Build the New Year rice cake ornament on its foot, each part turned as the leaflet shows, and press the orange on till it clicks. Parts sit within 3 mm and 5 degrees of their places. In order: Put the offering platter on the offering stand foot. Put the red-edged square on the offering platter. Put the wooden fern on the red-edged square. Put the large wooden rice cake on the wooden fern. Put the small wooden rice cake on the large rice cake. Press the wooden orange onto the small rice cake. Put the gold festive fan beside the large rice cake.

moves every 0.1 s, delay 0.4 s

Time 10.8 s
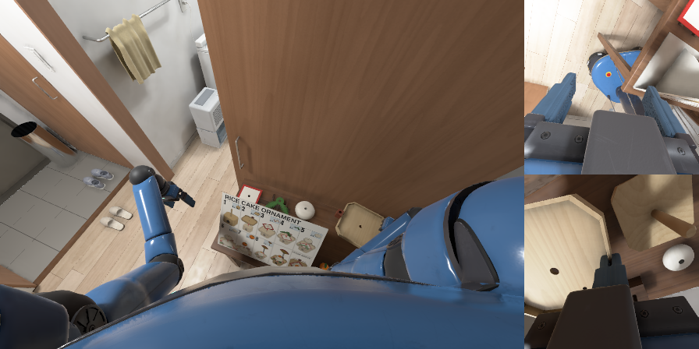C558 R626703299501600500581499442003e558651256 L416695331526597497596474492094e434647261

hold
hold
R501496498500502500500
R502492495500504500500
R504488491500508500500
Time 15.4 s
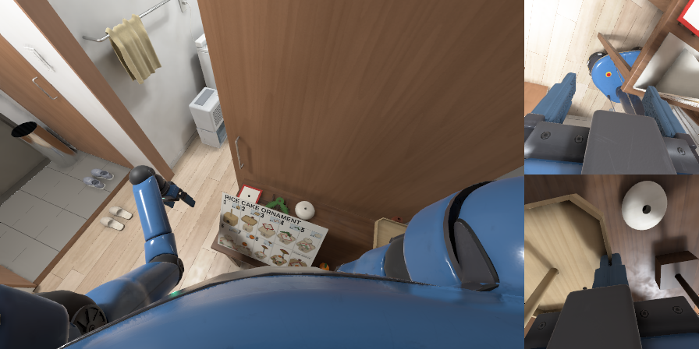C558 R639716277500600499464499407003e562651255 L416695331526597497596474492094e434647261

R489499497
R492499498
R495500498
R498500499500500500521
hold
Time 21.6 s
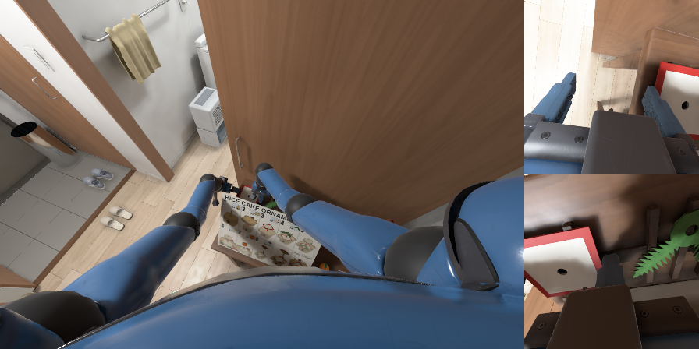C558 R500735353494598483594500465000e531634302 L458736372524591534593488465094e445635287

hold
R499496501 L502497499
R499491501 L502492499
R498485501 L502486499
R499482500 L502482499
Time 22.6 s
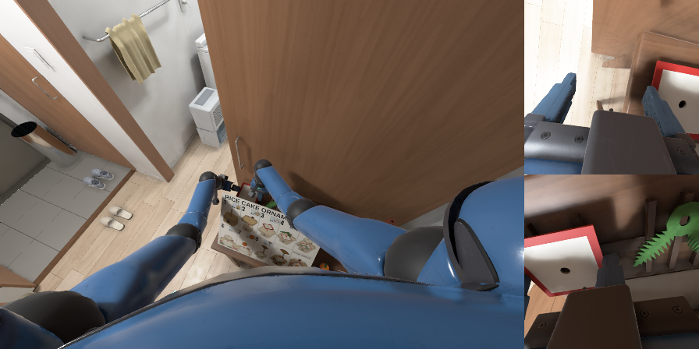C558 R499728354494598483594499465000e532636298 L459729372524591535593489465093e446639281

hold
hold
R498494501 L501495499
R496489502 L499490499500500500500
R494481503500499500500 L496482500500499500500
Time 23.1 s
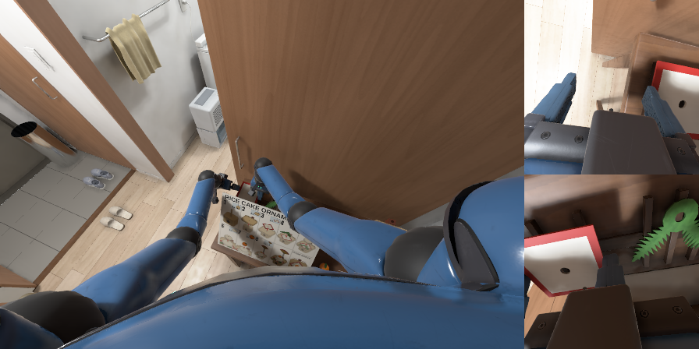C558 R499726354494598482594499465000e533637297 L459727371524591535593489466093e446640278

R492472505500498501500 L494474500500498499500
R490464506501497501500 L492465501500498499500
R489458507501497501500 L490460501499497500500
R488456507500497501500 L489457501499497500500
R488456507500497500500 L490456501500497499500
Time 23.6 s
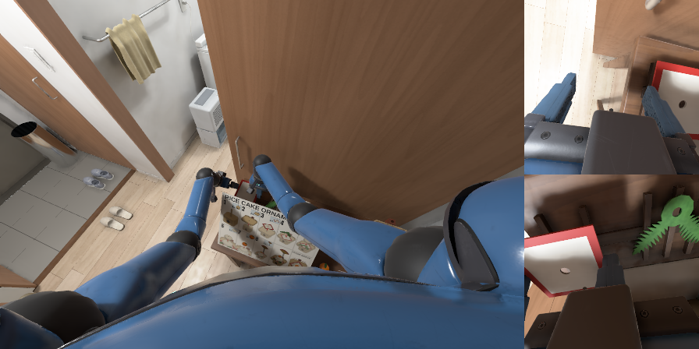C558 R498720355495598482594499466000e533638296 L457721372523591535594489467093e445642276

R488456507500497500500 L490457501500497499500
R488456507499497501500 L490458501499497499500
R489461506499497501500 L492463501
R491468505500497501500 L493469501500499500500
R493477503 L496478500500499500500
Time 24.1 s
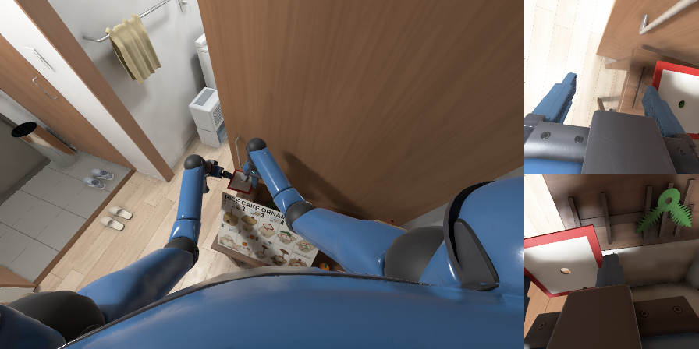C558 R492698358496598483596499472000e531637296 L451698373521591537596489473093e444644272

R495485502 L499486500
R497493501 L501494500499500499500
L501498500
L502499499500500499500
hold
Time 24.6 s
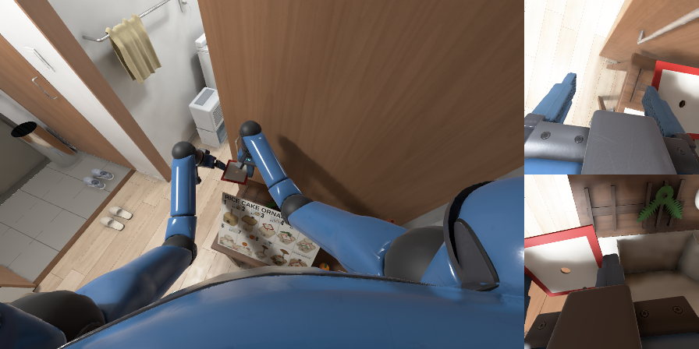C558 R488681360496598482597500476000e528634301 L446682373519591537597490476093e443643273

L502500499
hold
B500500499
B499499498
B498498496
B497497494
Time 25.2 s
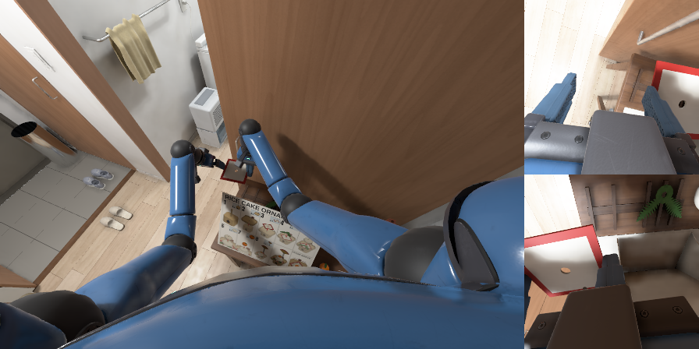C558 R488680361496598482597499476000e527633301 L446681374519591537597489477093e443643273

B497497493
B496497491
B496496490
B495495489
B495495487
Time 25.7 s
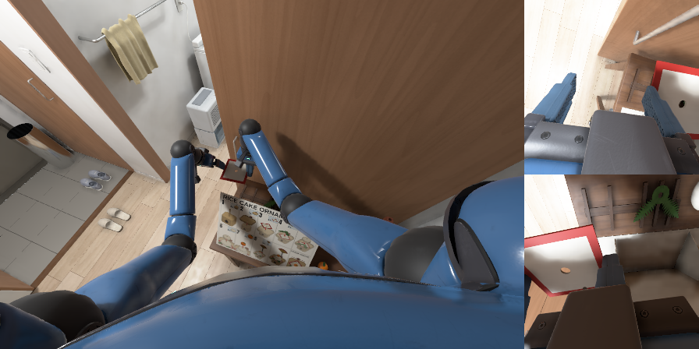C558 R488680361496598482597499476000e527633301 L446681373519591537597489477093e442643273

B494495486
B494494485
B493494484
B493494484
B493493484
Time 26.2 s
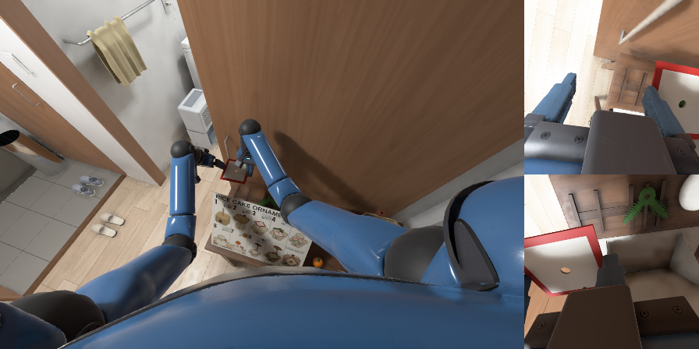C558 R488680361496598482597499476000e527633301 L446681374519591537597489477093e442643273

B493493483
B493493483
B493493483
B493493483
B493494483
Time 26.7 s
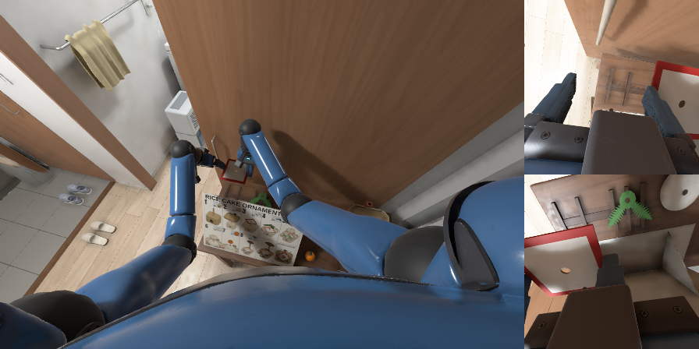C558 R488680361496598482597499476000e526633302 L446681374519591537597489477093e442643274

B493494484
B493494485
B494494486
B494495486
B495495487
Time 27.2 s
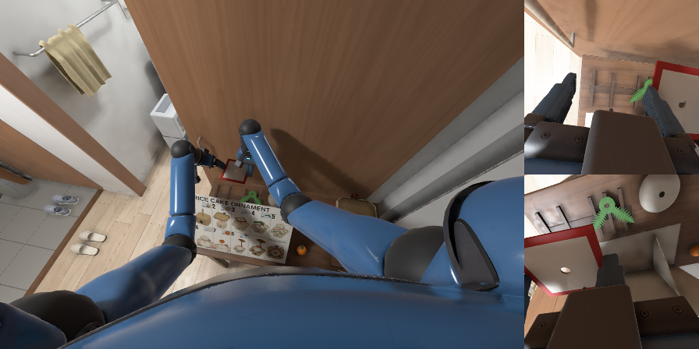C558 R488680361496598482597500476000e526633302 L446681374519591537597489477093e442643273

B495495489
B496496491
B496497492
B497497493
B498498494
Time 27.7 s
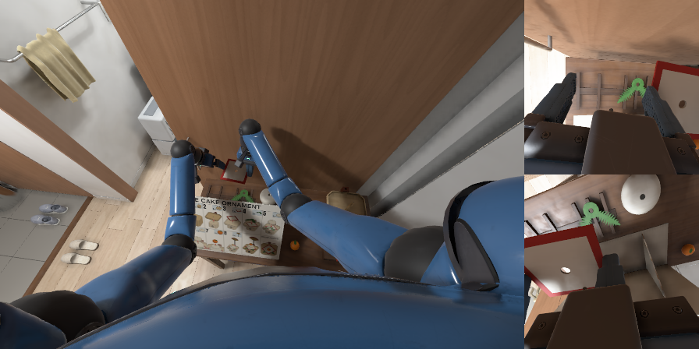C558 R488680361496598482597500476000e527633302 L446681374519591537597489477093e442643273

B499499496
hold
B499499499
B499499498
B499499497
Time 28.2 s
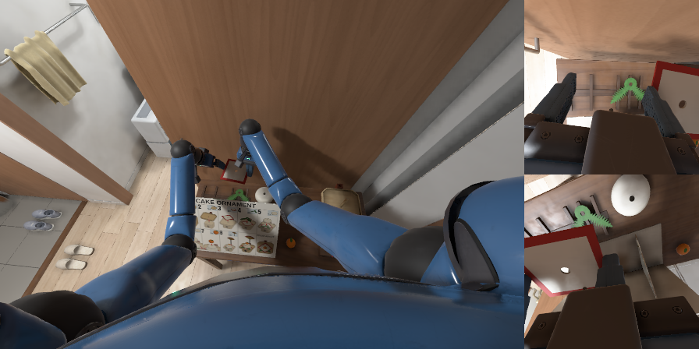C558 R488680361496598482597500476000e527633302 L446681374519591537597489477093e442643274

B498498495
B497497493
B496496491
B496496490
B495495488
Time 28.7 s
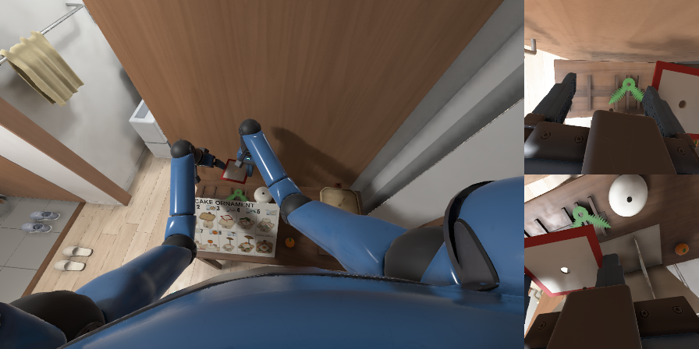C558 R488680361496598482597499476000e527633301 L446681374519591537597489477093e442643273

B494495487
B494494486
B494494485
B493494484
B493494484
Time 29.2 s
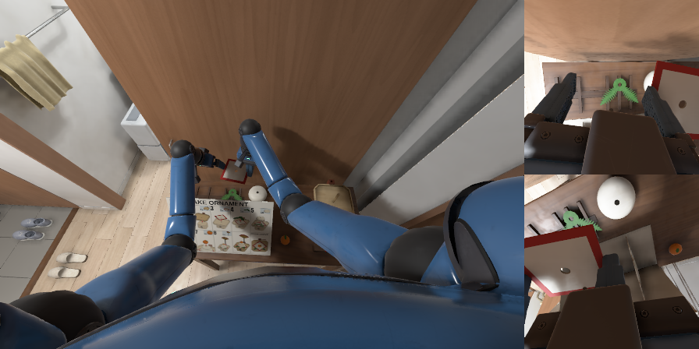C558 R488680361496598482597499476000e527633302 L446681373519591537597489477093e442643273

B493493483
B493493483
B492493483
B493493483
B493494484
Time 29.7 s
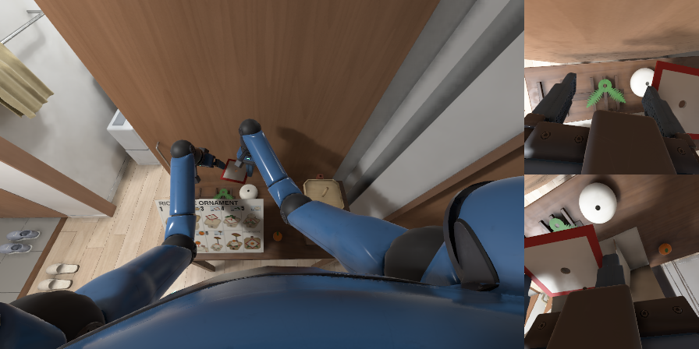C558 R488680361496598482597500476000e526633302 L446681374519591537597489477093e442643273

B494494485
B494494486
B494495487
B494496487
B496496489
